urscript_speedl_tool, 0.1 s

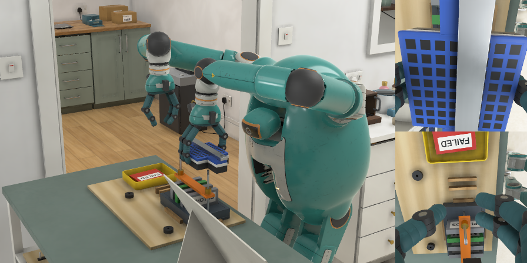R -113 558 1739, 1 100 0, 86 -1 51, 30, tips 0 -24 145, 12 23 146, -12 23 146. L 13 598 1551, -5 100 -2, 87 6 50, 95, tips 0 58 146, 12 -54 147, -12 -54 147. Base. Camera 797, 0 32 95, 100 0 0

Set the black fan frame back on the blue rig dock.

speedl(in_tool([0.000, 0.000, 0.000, 0.00, 0.00, 0.00]), a=5) # right
rq_move(194) # right
set_thumb([0.000, 0.000, 0.000]) # right
set_index([0.000, 0.000, 0.000]) # right
set_middle([0.000, 0.000, 0.000]) # right
speedl(in_tool([0.097, -0.024, 0.006, 0.00, 0.00, 0.00]), a=5) # left
rq_move(92) # left
set_thumb([0.000, 0.000, 0.000]) # left
set_index([0.000, 0.000, 0.000]) # left
set_middle([0.000, 0.000, 0.000]) # left
set_base([0.000, 0.000, 0.00])
